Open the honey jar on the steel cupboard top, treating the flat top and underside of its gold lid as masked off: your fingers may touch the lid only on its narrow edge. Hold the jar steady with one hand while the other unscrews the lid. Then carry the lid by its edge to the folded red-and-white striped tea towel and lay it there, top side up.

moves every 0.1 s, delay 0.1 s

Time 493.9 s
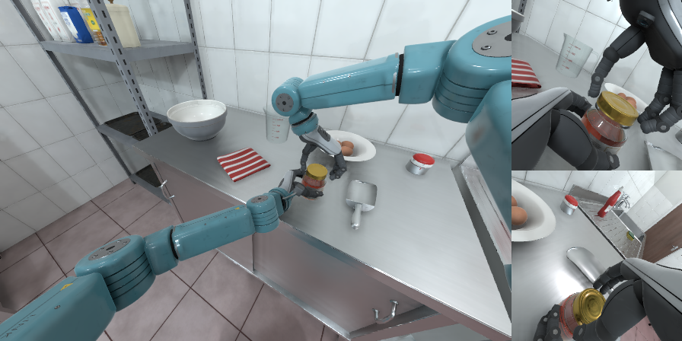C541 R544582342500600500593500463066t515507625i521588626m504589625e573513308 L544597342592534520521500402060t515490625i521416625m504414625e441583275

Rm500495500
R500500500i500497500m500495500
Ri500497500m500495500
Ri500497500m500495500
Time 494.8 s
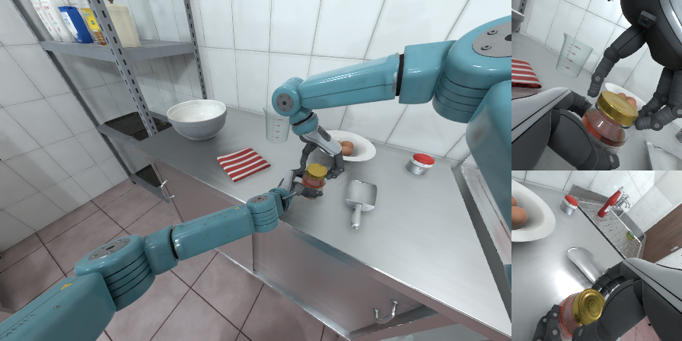C541 R544582342500600500593500463058t515506625i521579626m504579626e573513308 L544597342592535520521500402060t515490625i521416625m504414625e441582275

Rt500510500i500494499m500495499
Rt501525498i500485497m500490498
Rt502539492i499476494m500486496
R500500500500499500500t503542489i499473492m501485495
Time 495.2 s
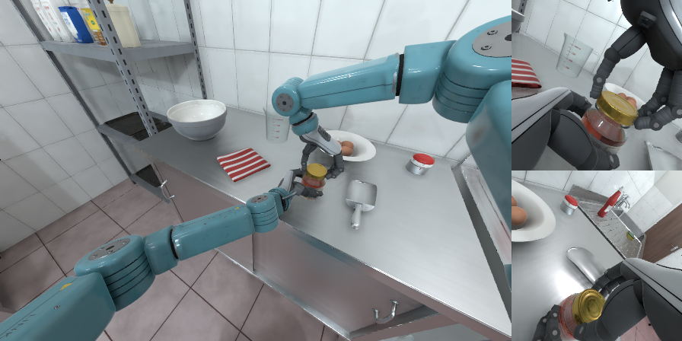C541 R544582342500600500593500463052t515510625i521577626m504577625e573513308 L544597342592535520521500402060t515490625i521416625m504414625e441582275

R500500500500492500500t504543488i499470491m501482495
R500500500500483500500e501493497
R499500501500474500500t502543488
R499500501500466500500t498543488m501484496
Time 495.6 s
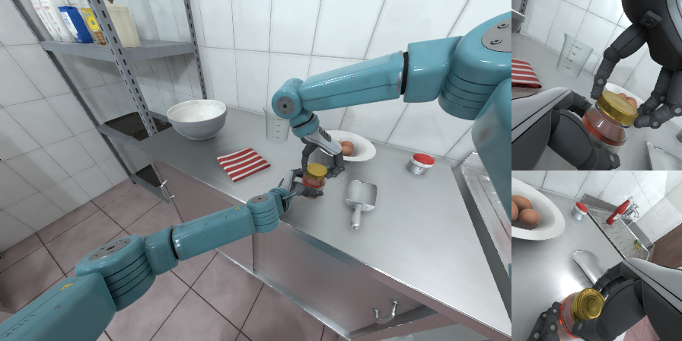C541 R544582342500600500598500479050t521511625i520577625m503575625e573512308 L544597342592535520522500402060t516490625i521416625m504414625e441583275

R500500501500458500500
R500500501500452500500t490543488i500469491m502486496
R499500500500450500500t488543488e530494486 Lt500456488
R499500499500450500500e538505486
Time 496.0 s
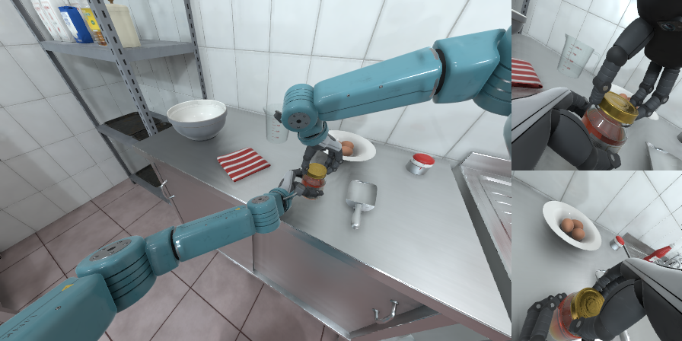C541 R544582342500600500592500540050t520511625i521577625m503575625e581509304 L544597342592534521522500402060t516490625i521416625m504415625e441583275

R499500499500451500500
R500500499500451501500e548523482
R501500499500451500500t503542488i499470491m501482494
R502500498500452500500
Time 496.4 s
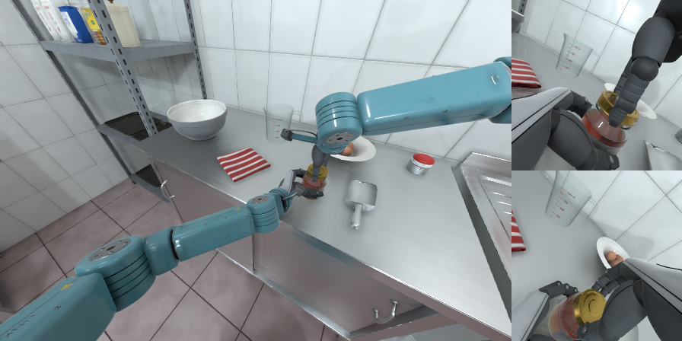C541 R543582342500600500541500591050t511511624i522577625m504577626e598514298 L544597341592534520521501402060t514490625i522416625m504415625e441583275

R501500498499452500500
R501500499499452500500t505542488
R502500499499453500500
R502500500499455501500
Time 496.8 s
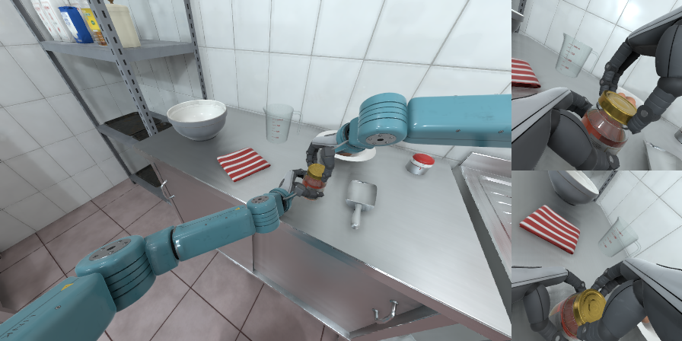C541 R543582342501600501470500596050t512511624i523576625m504577626e615524287 L544597341592534520521500402060t515490625i522416625m504415625e441583275

R502500500499457501500t506543488
R502500500499458500500
R502500500499457500500e497509507
R502500500498455500500
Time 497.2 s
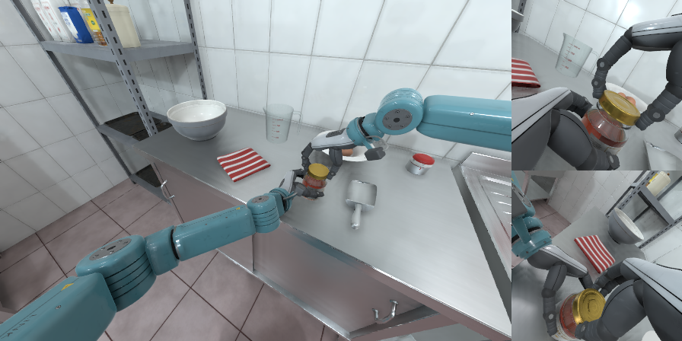C541 R544581341500600501423499564050t514511625i523576625m504576625e620530283 L544597341592534520521500402060t515490625i522416625m504415625e441583275

R502500500498453499500
R502500501499452499500
R502500501499452500500
R502500501499451500500
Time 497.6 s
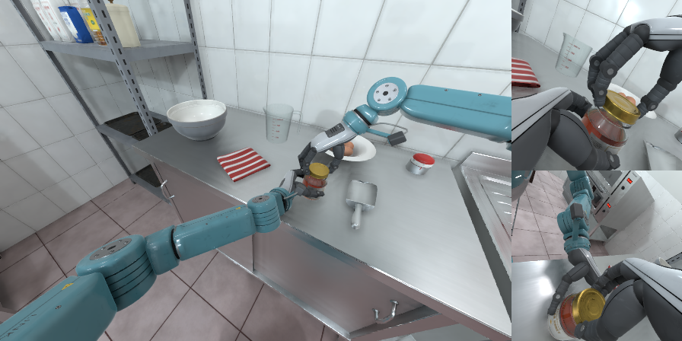C541 R544581341500600501400500492050t515511625i522577625m504576625e614532290 L545597341592534520521500402060t516490625i522416625m504415625e441582275

R501500501499451499500e463498531
R501500501499451498500
R501500501499451498500
R502500501499451499500e458494522
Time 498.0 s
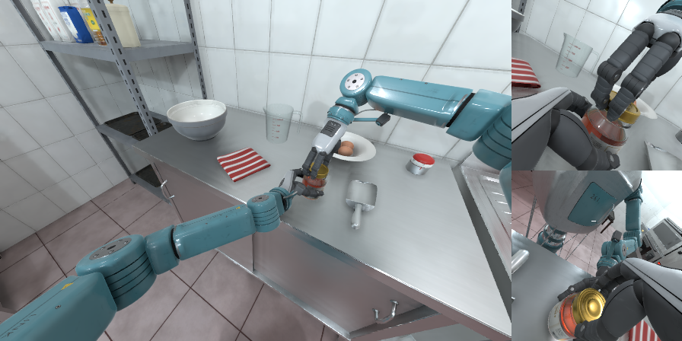C541 R544581341499600501431500427050t515511625i522577625m504576625e600532303 L544597342592535520521500402060t516490625i521416625m504414625e441582275

R502500501500456499500
R501500501500464499500
R501499501500476498500t505543488
R501497501500489498500
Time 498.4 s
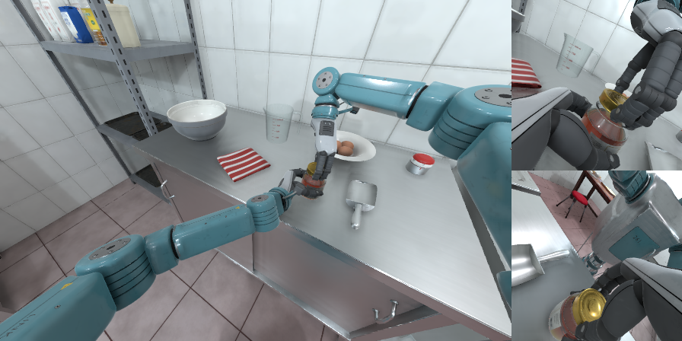C541 R544581342499600500484500401050t514511624i523576625m504576625e585531310 L544597342592535520521500402060t516490625i521416625m504414625e441582275

R500496501500497499500
hold
R500499500
hold
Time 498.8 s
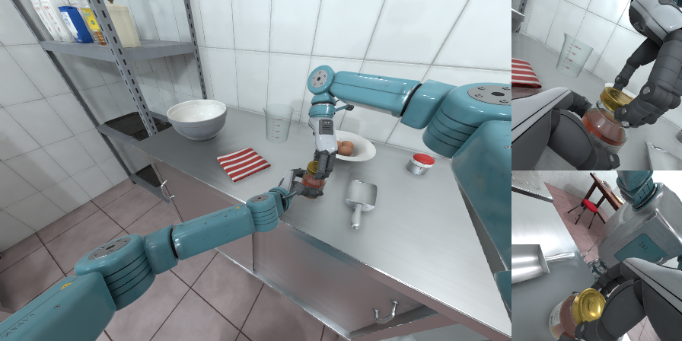C541 R544580342500600501490501400050t515511625i523576625m504576625e583530310 L544597342592535520521500402060t516490625i521416625m504414625e441582275

hold
R500495500t505540489i497473492m501484495 Lt501460490i499528495m501516497
R500490500t505533493i497477494m501487496 Lt500472495i499519498m501511498
R496485503t504527495i498481496m501489497 Lt500490500i500507500m500504500
R490483506499502500500t502524497i499484497m501490498e484488503 Lt501500500i500499500m499500500
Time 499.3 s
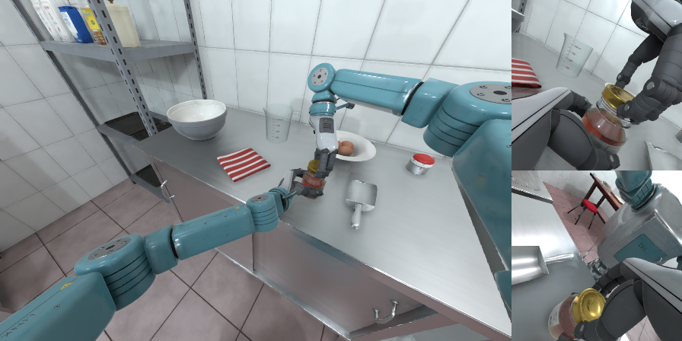C541 R544578342500600501490501400050t516510625i521576625m504576625e583530310 L544597342592535520521500402061t515490624i521416625m505414625e441582275

R482484511499511500500t500521497i500485497m501492498 Lt501501500i500499500m499499500
R475487515500521500500t500519498i500487498 Li500498500m500498500
R469491519500528500500t500518498m500493498 Lt500501500i500498500m500498500
R465493522500531500500t499517498i499488498 Lt500505500i500495500m500495500
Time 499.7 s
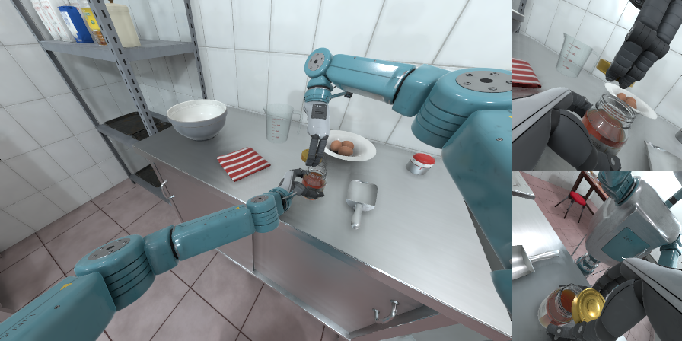C541 R539572345500600500479500402051t517509624i521576625m504576625e575526312 L544597342592534520521500402065t515493624i521414625m504413626e441582275

R464496523500532500500i499489498m500494499 Lt500512499i500490500m500490500
R464498523500533500500t499516499 L499500500t500514500i500486500m500486500
R464500523500533501500e480500502 L495498499i500492501
R464502523501533501500i499490499e485501502 L489496497t500504500i500497500m500495500
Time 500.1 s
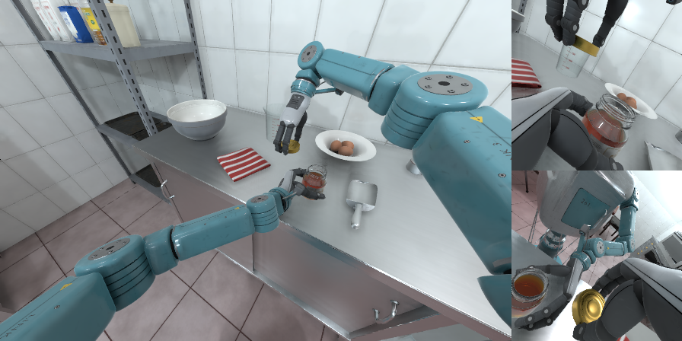C541 R524569355501600500438500422052t516509624i521576625m504576625e564528314 L544597342592534520521500402082t515501624i521405626m504405626e441582275

R464505524501533500500t500516499e488505501 L481493494m500501500
R464508523501533500500 L475491490t500499500
R464511523501533500500 L469489487
R465513523501532501500 L466486482
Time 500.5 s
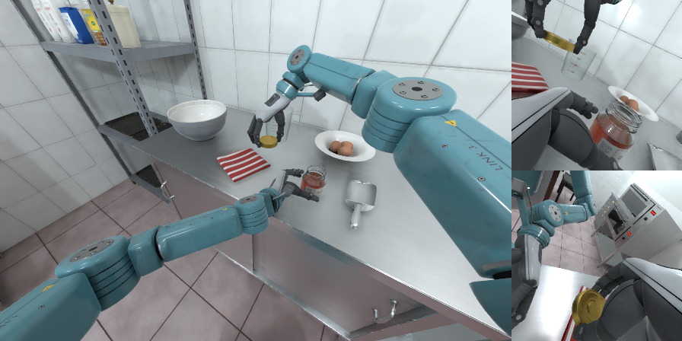C541 R508571365500600499408500461052t516508624i520576626m504575625e557530315 L538595340592535520521500402095t515508624i521399626m504398626e432583275

R468518521501532501500 L466486477e461496491
R470524519501533500500 L468487476e463495490
R476531516500533500500 L475490479e471496491
R482535512501531501500e502499501 L483493484
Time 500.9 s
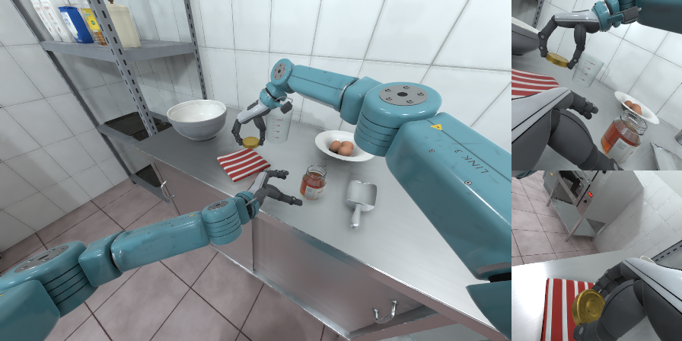C541 R492579375500600500401500515052t516508624i520576626m504575625e554532315 L522588330592535520521500402094t515507624i521399626m504399626e416581271

R490535507501521501500e501503501 L492496492
R496531503501509500500
R499526501 L500500500
R500518500
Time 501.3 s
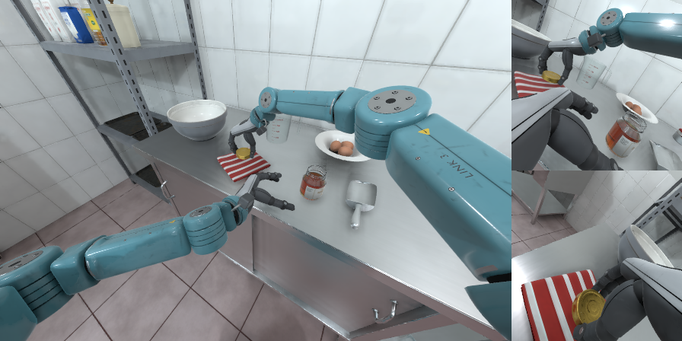C541 R487592378500600500410500544052t516508624i520576626m504575625e554534315 L517586326592534520521500402094t515507624i521399626m504399626e411580269

R500511499500500500500
R500507500
hold
R501503500
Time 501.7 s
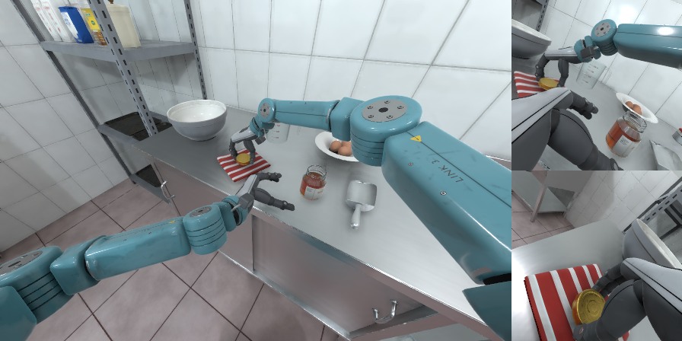C541 R486599378500600500411500545052t516508624i520576626m504575625e553537315 L517586326592534520521500402094t515507624i521399626m504399626e410580269

hold
Rt499515499m501495499
Rt499512499i500493499m501496499
Rt500504500i500498500m500499500
